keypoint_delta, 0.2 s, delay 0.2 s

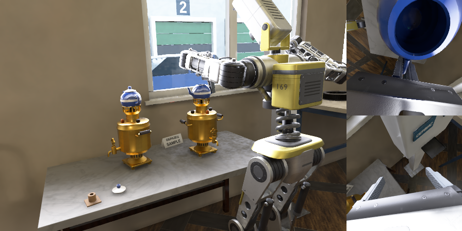R 695 103 1505, 3 83 56, 100 0 -5, 110. L 230 187 1438, 19 98 9, -42 0 91, 10. Base. Camera 565, -1 22 98, 100 6 0

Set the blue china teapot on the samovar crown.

R500500500 L499501500491499524513499477
